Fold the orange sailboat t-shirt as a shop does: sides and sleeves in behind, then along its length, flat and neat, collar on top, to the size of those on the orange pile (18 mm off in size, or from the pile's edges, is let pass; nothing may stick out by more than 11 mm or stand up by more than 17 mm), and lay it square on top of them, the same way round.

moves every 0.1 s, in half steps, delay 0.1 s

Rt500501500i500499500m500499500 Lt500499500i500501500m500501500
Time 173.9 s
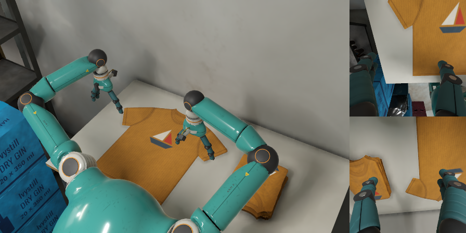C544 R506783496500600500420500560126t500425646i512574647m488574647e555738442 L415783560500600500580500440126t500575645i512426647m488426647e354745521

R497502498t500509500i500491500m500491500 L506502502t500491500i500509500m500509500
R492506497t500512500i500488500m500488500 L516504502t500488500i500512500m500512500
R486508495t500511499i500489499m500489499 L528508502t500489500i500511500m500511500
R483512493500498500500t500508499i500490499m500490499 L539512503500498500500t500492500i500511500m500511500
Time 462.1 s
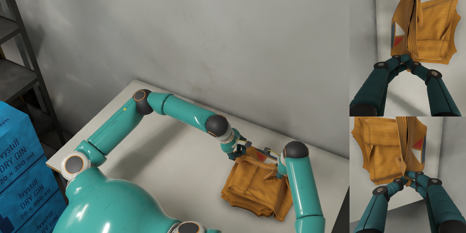C544 R581785470503588547544457579000t500493646i512505647m488507648e574752372 L545785488539588527456544422000t500504645i512495647m488491647e460741514

R482526470504500498500 L485526472504500498500
R484526471507500497500 L485526472504500498500
R484528471507500497500 L487528474504500498500
R482528470504500498500 L487528474504500498500
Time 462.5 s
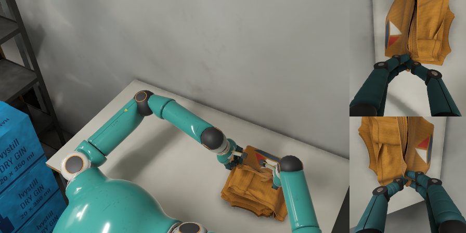C544 R577791463505586551543452576000t500493646i512505647m488507648e568748359 L542791481541586530457548424000t500504645i512495647m488491647e462742514

R484530471504500498500 L487530474504500498500
R484532471506500499500 L486530475504500498500
R484532471506500499500 L486532475505500496500
R484532471505500496500 L486532475505500496500
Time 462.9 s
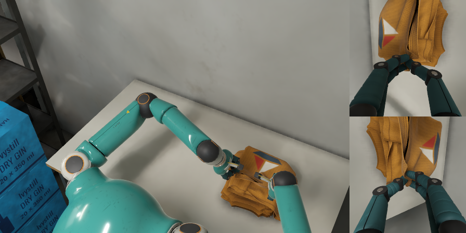C544 R573798456506584554543449575000t500493646i512505647m488507648e561744351 L539798476543584533458551425000t500504645i512495647m488491647e464744513

R485530472505498496500 L489532477507500497500
R487530476504498498500 L489530480
R489528477504500498500 L489528480504500498500
R488528479504500498500 L490526483505500496500
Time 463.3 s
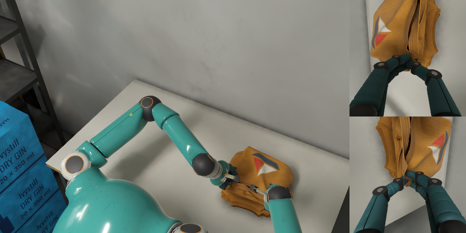C544 R570804451508582557541445573000t500493646i512505647m488507648e556740346 L536804472545582536459555427000t500504645i512495647m488491647e466746510

R488526482504500498500 L492528484504500498500
R492526484504500498500e488496486 L492526487504500498500
R494524488504500498500 L494524488504500498500
R494520491 L496522492
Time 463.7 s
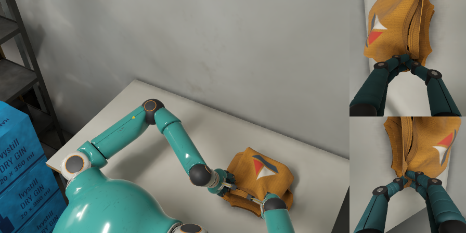C544 R568810448510580560540442571000t500493646i512505647m488507648e553739343 L535810469546579539460558429000t500504645i512495647m488491647e468748508

R496518492 L496518495
R496514495 L500512497
R500508497 L501508498
R501504498 L500504500
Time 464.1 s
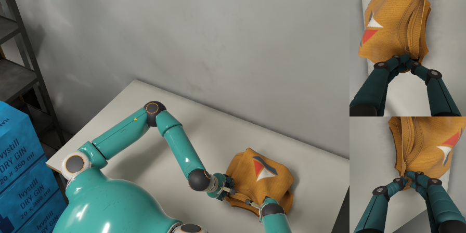C544 R568813447510580560539442571000t500493646i512505647m488507648e552739343 L535813468546579539460559429000t500504645i512495647m488491647e469750508

R500502500
hold
hold
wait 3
L502496504t500476483i500521488m500520489
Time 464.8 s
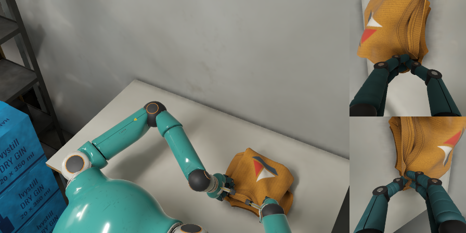C544 R567813447510580560540442571000t500493646i512505647m488507648e552739343 L534813468546579539460558429000t500504645i512495647m488491647e469750508

L504492505t500493493i500505495m500506495
L502492504t500515499i500486499m500489499
L502494501t500523501i500479500m500483500
Lt500525502i500477501m500481502
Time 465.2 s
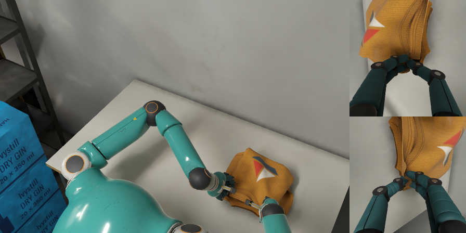C544 R567813447510580560540442571000t500493646i512505647m488507648e552739343 L535812469546579539460558429013t500515644i512486646m488484645e469749508

L500496500t500513501i500487501m500489501
L500496500i500495500m500496500
L502496501i500500501
L502496501t500500501i500501500
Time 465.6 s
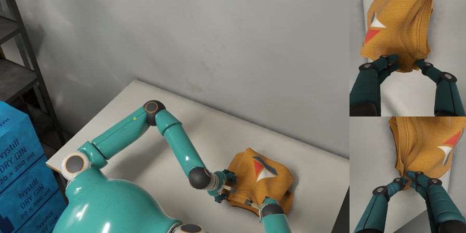C544 R567813447510580560540442571000t500493646i512505647m488507648e552739343 L535811469546579539460558429037t500528645i512473646m488474646e469749508

L500496500t500499500
L500496500t500499500
L500496500
L498498499
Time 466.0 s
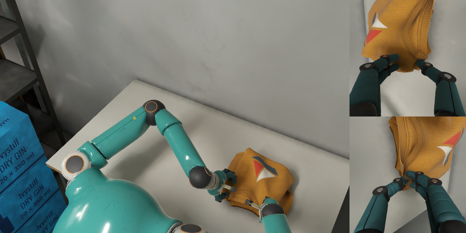C544 R567813447510580560540442571000t500493646i512505647m488507648e552739343 L535810469546579539460558429036t500527645i512474647m488474646e469748508

L498498496
hold
hold
hold
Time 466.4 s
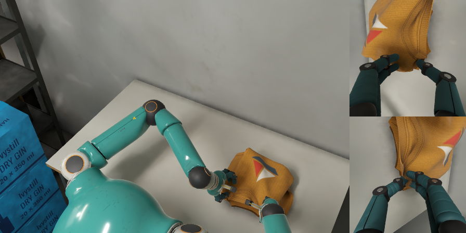C544 R568813447510580560540442571000t500493646i512505647m488507648e552739343 L535810468546579539460558429036t500527645i512474647m488474646e469748508

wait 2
L495494494
L489486487499500502500
L487476484498500503500
L492468487495500504500
L502456501489500505500
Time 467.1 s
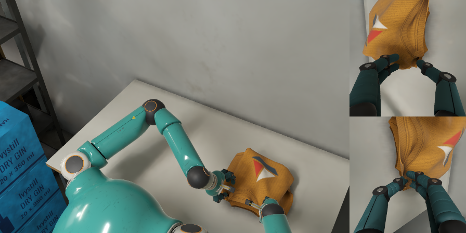C544 R568813447510580560540442571000t500493646i512505647m488507648e552739343 L533806466545581538459557429036t500527645i512474646m488474646e468745507

L509450519484500506500
L519448533483502507500
L524450542483502507500
L529458545483502507500
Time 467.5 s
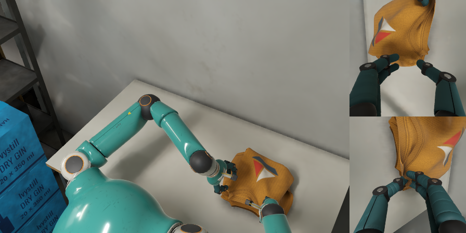C544 R567813447510580560540442571000t500493646i512505647m488507648e552739343 L534797469542586530457548424036t500527645i512474646m488474646e464743511

L531468546484502506500
L531480546484500506500
L528488547487500505500
L531492546487500505500
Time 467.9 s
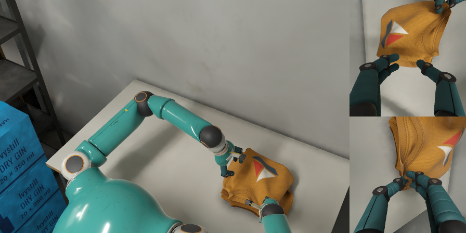C544 R567813447510580560540442571000t500493646i512505647m488507648e552739343 L541789478538591518454535419036t500527645i512474646m488474646e461744515

L533492548487500505500
L535494551487500505500
L536496553487500505500
L534496549487500505500
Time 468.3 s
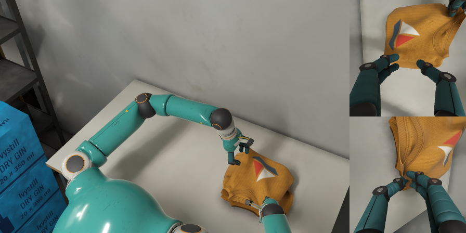C544 R568813447510580560540442571000t500493646i512505647m488507648e552739343 L549788490533594507452523415036t500527645i512474646m488474646e462748516

L530498544489500505500
L523500533493500503500
L515500523494500501500
L508500513
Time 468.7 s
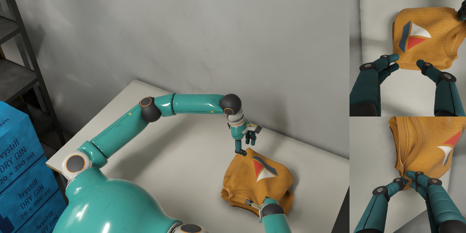C544 R568813447510580560540442571000t500493646i512505647m488507648e552739343 L555787498530595499451515414036t500527645i512474646m488474646e466750512

hold
hold
hold
hold
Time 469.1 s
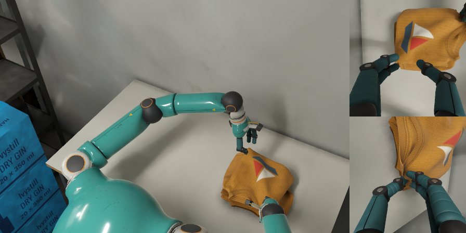C544 R568813447510580560540442571000t500493646i512505647m488507648e552739343 L555787499530595499451514414036t500527645i512474646m488474646e466750512

L495500494503500500500
L489500485
L483500476507500497500
L480502469510500497500
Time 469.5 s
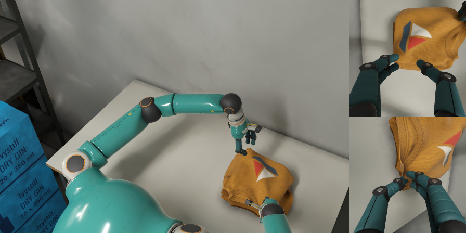C544 R568813447510580560540442571000t500493646i512505647m488507648e552739343 L553787496531595501452517414036t500527645i512474646m488474646e464749514

L474504460510500497500
L470506456511500495500
L470508456511500495500
L471510458512500496500
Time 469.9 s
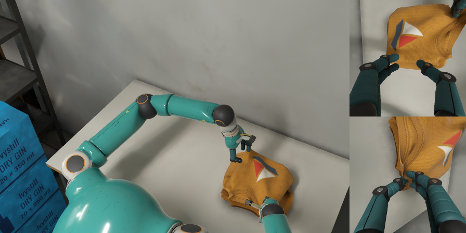C544 R568813447510580560540442571000t500493646i512505647m488507648e552739343 L548788489534594508452525416036t500527645i512474646m488474646e462748516

L473510459512500496500
L473512459512498496500
L473514459512498496500
L474516460512500496500
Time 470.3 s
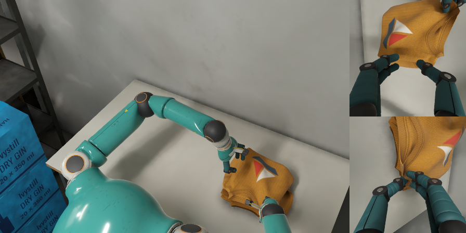C544 R568813447510580560540442571000t500493646i512505647m488507648e552739343 L542791480537591518454534418036t500527645i512474646m488474646e461746516

L473520462512500496500
L473526462513500495500
L473534462513500495500e512494484
L477540464513500495500e515494479
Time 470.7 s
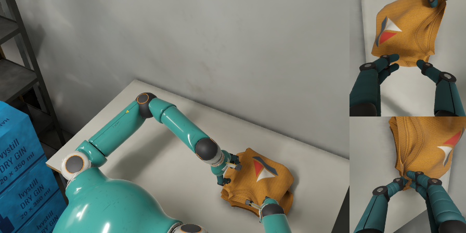C544 R567813447510580560540442571000t500493646i512505647m488507648e552739343 L536796472540588527455544422036t500527645i512474646m488474646e463744513

L482542473512500494500e517502480
L488544482512500494500e518514486
L496542492508500496500e514516490
L500536497504500498500e509514494
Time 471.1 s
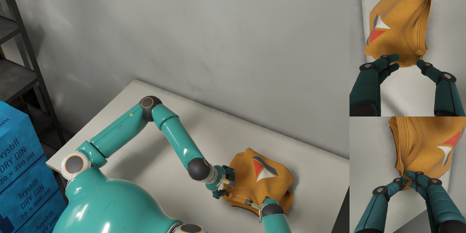C544 R568813447510580560539442571000t500493646i512505647m488507648e552738343 L533805467544583535458553427036t500527645i512474646m488474646e466745510

L500528503e504514501
L500520503
L502510501
hold
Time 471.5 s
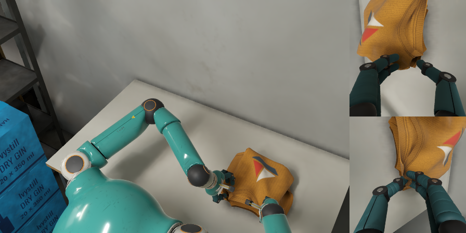C544 R568813447510580560540442571000t500493646i512505647m488507648e552739343 L533810467545582536458554427036t500527645i512474646m488474646e468748509

L500500500
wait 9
L504500505
L506500512
L507500517503498500500
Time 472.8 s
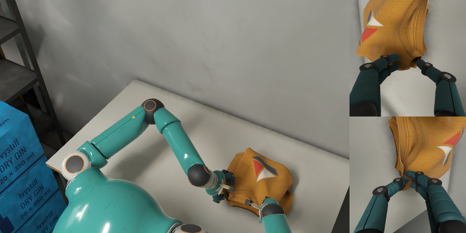C544 R568813447510580560540442571000t500493646i512505647m488507648e552739343 L533810468544582536458554427036t500527645i512474646m488474646e467748510

L507500517
L509500519
L509500519
L508500516
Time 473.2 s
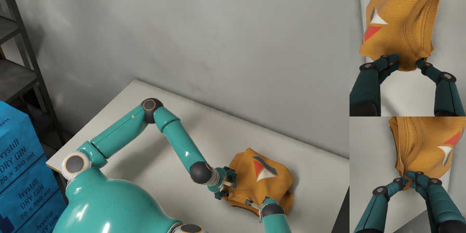C544 R567813447510580560540442571000t500493646i512505647m488507648e552739343 L535811472544582537459555427036t500527645i512474646m488474646e466748511

L506500512
L504500508
hold
L500500500
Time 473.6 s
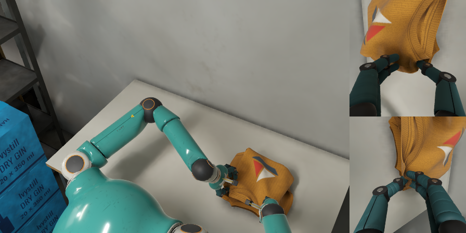C544 R568813447510580560540442571000t500493646i512505647m488507648e552739343 L536810474544582537459555427036t500527645i512474646m488474646e466749512

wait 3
L500502497t500495500i500505500m500504500
L499502494497500500500
L497502493t500495500i500505500
L496502495t500495500i500505500m500504500
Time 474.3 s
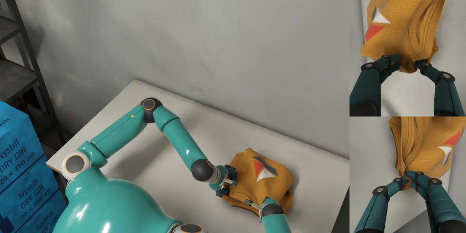C544 R568813447510580560540442571000t500493646i512505647m488507648e552739343 L536811474544582536459555427030t500524645i512477647m488476646e466749512

L496504495t500495500i500505500m500504500
L498504496t500495500i500505500
L498504496t500495500i500505500m500504500
L498504496t500495500i500505500m500504500
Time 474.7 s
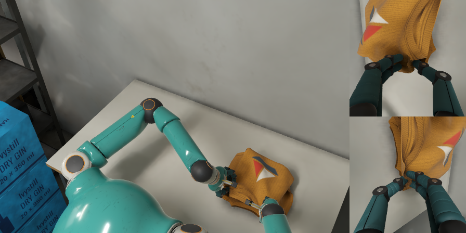C544 R568813447510580560540442571000t500493646i512505647m488507648e552739343 L535811472544582536459554427019t500518645i512483647m488481646e466749511

L498504496t500495500i500505500
L498504496t500495500i500505500m500504500
L496504495t500495500i500505500m500504500
L497504493t500495500i500505500m500504500
